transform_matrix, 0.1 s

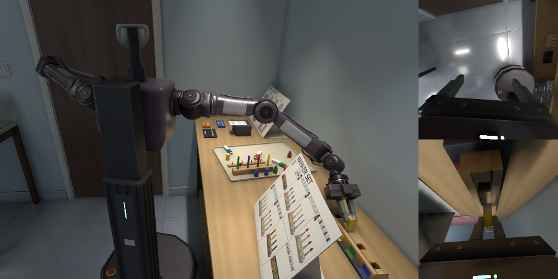R -148 -844 88, -78 -19 -60, 23 -97 1, 19. L 405 383 92, 0 0 -100, 0 -100 0, 110. Base. Camera -942 -461 706, 90 14 -41, 17 -99 2
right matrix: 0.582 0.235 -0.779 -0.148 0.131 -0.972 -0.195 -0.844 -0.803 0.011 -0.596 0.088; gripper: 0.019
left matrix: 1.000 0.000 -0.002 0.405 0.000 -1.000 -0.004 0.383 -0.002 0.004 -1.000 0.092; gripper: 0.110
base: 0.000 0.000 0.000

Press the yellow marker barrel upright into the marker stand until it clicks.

right matrix: 0.598 0.234 -0.767 -0.148 0.146 -0.972 -0.184 -0.844 -0.788 -0.002 -0.615 0.086; gripper: 0.033
left matrix: 1.000 0.000 -0.002 0.404 0.000 -1.000 -0.001 0.380 -0.002 0.001 -1.000 0.094
